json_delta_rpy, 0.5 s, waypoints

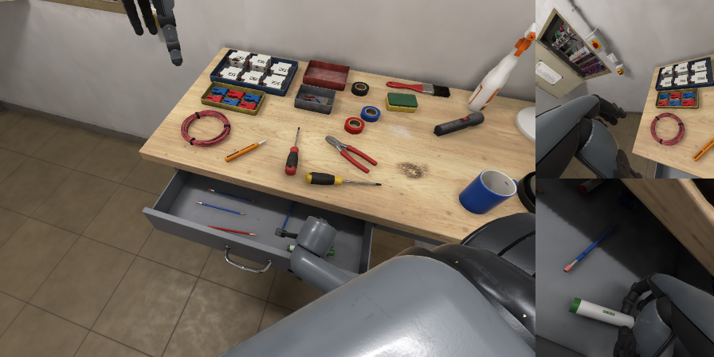R 299 -280 761, -26 14 -96, 56 -78 -27, 6, tips 17 29 107, 25 59 109, 6 45 63, -14 43 56. L 593 -84 1291, 0 0 -100, -100 0 0, 96, tips 17 13 122, 29 -106 123, 6 -107 125, -18 -107 121. Camera 115 -33 1518, 52 -26 -81, -45 -89 0

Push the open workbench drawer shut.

{"right": {"position": {"x": -0.3, "y": 1.1, "z": 66.6}, "rotation": {"roll": -1.2, "pitch": -0.9, "yaw": 0.3}, "grip": 0.20, "thumb": {"thumb_x": -0.2, "thumb_y": -8.2, "thumb_z": 0.7}, "index": {"index_x": 1.1, "index_y": 10.5, "index_z": -0.7}, "middle": {"middle_x": 0.0, "middle_y": 0.3, "middle_z": 6.8}, "ring": {"ring_x": 0.0, "ring_y": -1.2, "ring_z": 5.3}}, "left": {"position": {"x": 0.0, "y": 0.2, "z": 0.1}}}
